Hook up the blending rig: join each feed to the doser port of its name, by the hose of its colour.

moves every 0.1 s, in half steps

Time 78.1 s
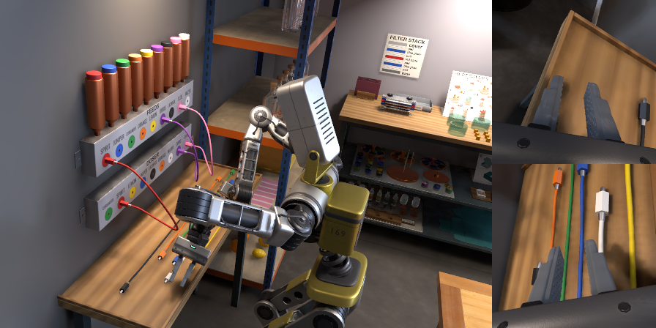C528 R503748658473552581585552495024e533664658 L471746519465564432407468519024e485665502

R424502528497524497500 L393508520502512529500e489538495
R421502513496522499500 L395504522501510525500e488542499
R425504496496518499500 L401502523502508519500e490530510
R441506473496510499500 L420506521501506513500e491526514
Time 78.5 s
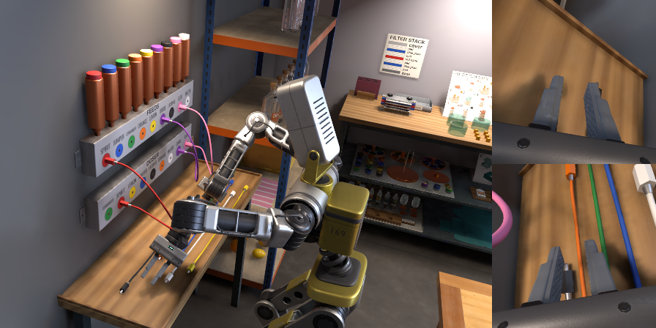C528 R487749662489555583584550479024e529671656 L449748523450557435415452523024e483673502

R456506458 L442506520e492530510
R472502461500500502500 L466506513e494520507
R485502474 L480504508e497510505
R494502489
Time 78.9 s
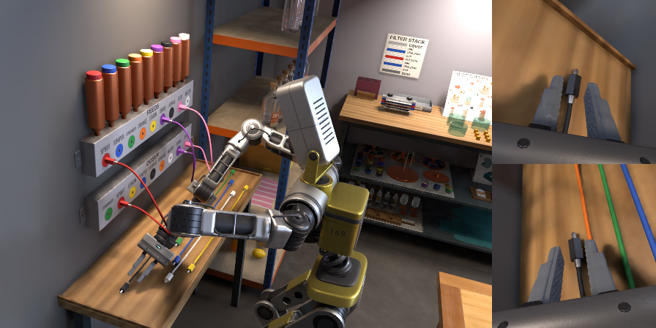C528 R480749655490556583584550477024e525674650 L441750526447556436417450525024e482677504

hold
hold
hold
R499500504498500498500 L498500500498500498500
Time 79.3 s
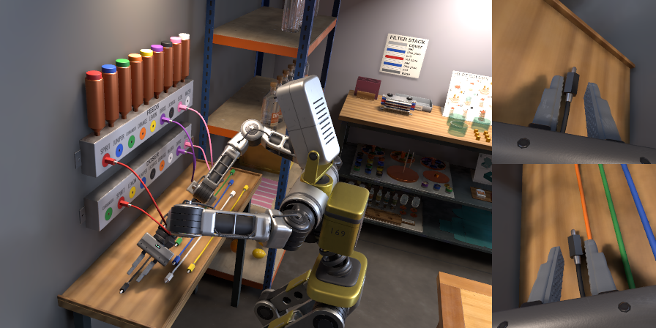C528 R480750654490556582584550477024e525675649 L440750526447556436417450525024e482677504

R498502508497500493500 L495502497497500493500
R495506511495500485500 L491506494497500485500
R493510515495502478500 L490510492495502478500e499512494
R491512521491502474500 L486512489491502474500e500518490
